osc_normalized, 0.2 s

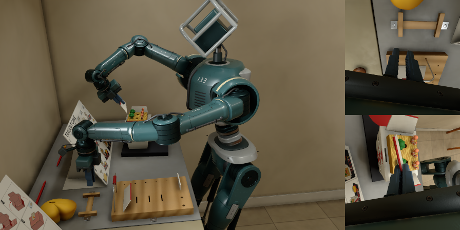R 407 -301 273, -59 -24 -78, -81 10 58, 3. L 600 166 151, 0 -1 -100, -38 -93 1, 14. Base. Camera 590 1243 836, -26 -89 -38, -96 29 -2

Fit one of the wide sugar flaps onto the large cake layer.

[-0.012, -0.158, -0.160, 0.006, 0.000, -0.172, 0.89, 0.000, 0.000, 0.000, 0.000, 0.000, 0.000, 0.74, 0.000, 0.000, 0.000]
